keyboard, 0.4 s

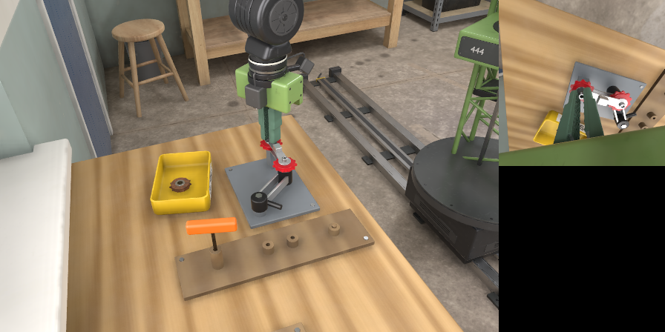R 10 454 671, 0 100 0, 76 0 -65, 9. Camera 517, -4 60 80, 100 7 0

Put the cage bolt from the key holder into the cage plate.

> z15
